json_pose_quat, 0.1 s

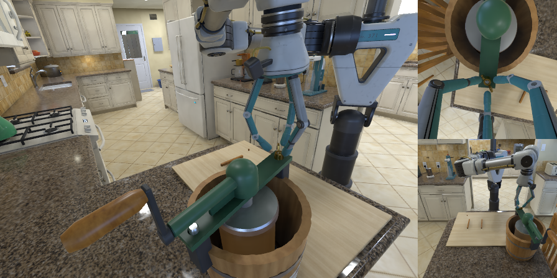R 567 -222 299, -9 6 -99, -75 -66 3, 27, tips 0 -20 200, 17 10 200, -17 10 200. Base. Camera 950 -191 497, -81 -39 -43, -41 91 -6
{"arm": {"position": [0.567, -0.222, 0.299], "rotation": [0.009, -0.908, 0.415, 0.054], "gripper": 0.027, "thumb": [0.000, -0.020, 0.200], "index": [0.017, 0.010, 0.200], "middle": [-0.017, 0.010, 0.200]}, "base": [0.000, 0.000, 0.000]}

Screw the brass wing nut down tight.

{"arm": {"position": [0.565, -0.222, 0.287], "rotation": [0.011, -0.910, 0.412, 0.053], "gripper": 0.028, "middle": [-0.018, 0.011, 0.200]}}
